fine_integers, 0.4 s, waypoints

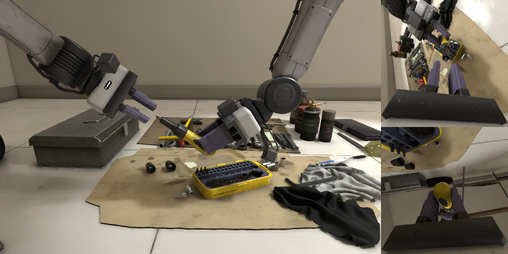R 121 -122 140, 7 83 -55, -100 8 0, 27. L 143 0 205, -7 -82 -57, -38 55 -74, 20. Base. Camera -337 -18 322, 94 -14 -31, -15 -99 -1
12104,-12234,14017,-15422,16768,8379,2741,14346,18,20541,4529,-25477,13101,2015,0,0,0

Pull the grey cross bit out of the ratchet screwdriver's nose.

12085,-12255,14009,-15410,16757,8391,0,14273,-553,20247,4542,-25575,13014,1615,-58,12,-2
